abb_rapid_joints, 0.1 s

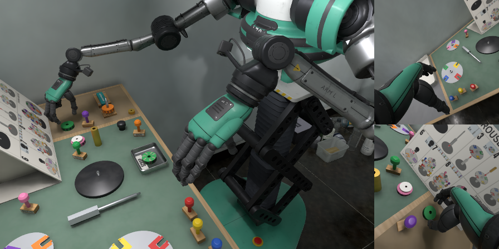R joints 54 22 -12 37 46 -57 -39, 667 -342 54, 0 1 -100, 93 37 0, 53, tips 15 13 124, 24 81 125, 6 81 125, -10 41 66, -21 39 59. L joints 23 56 -5 128 50 -92 33, 448 288 268, 0 0 -100, -100 0 0, 96, tips 15 12 123, 21 -106 124, 4 -106 125, -12 -107 122, -28 -104 102. Torso joints 317. Base. Camera 648 613 640, -35 -71 -60, -89 46 -2
T_ROB_R: MoveAbsJ [54.0,22.1,-12.0,37.2,46.3,-57.5,-39.4], vmax, fine, tool0;
T_ROB_R: g_MoveTo 52.7;
T_ROB_R: Set_thumb [14.9,12.9,124.3];
T_ROB_R: Set_index [23.9,80.5,125.4];
T_ROB_R: Set_middle [6.1,80.7,125.4];
T_ROB_R: Set_ring [-9.6,40.7,65.6];
T_ROB_R: Set_little [-21.5,39.2,59.3];
T_ROB_L: MoveAbsJ [23.2,56.4,-4.7,127.7,50.4,-92.4,33.0], vmax, fine, tool0;
T_ROB_L: g_MoveTo 96.0;
T_ROB_L: Set_thumb [15.1,12.0,123.1];
T_ROB_L: Set_index [21.1,-105.7,124.2];
T_ROB_L: Set_middle [4.0,-106.2,125.3];
T_ROB_L: Set_ring [-12.5,-106.9,121.5];
T_ROB_L: Set_little [-28.1,-104.4,102.2];
Set_torso [316.7];
Set_base [0.0,0.0,0.0];

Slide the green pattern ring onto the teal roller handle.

T_ROB_R: MoveAbsJ [54.5,21.8,-11.9,35.8,46.4,-56.8,-40.2], vmax, fine, tool0;
T_ROB_R: Set_index [23.9,79.8,125.4];
T_ROB_R: Set_middle [6.1,80.0,125.4];
T_ROB_R: Set_ring [-9.6,40.7,65.3];
T_ROB_R: Set_little [-21.4,39.2,59.1];
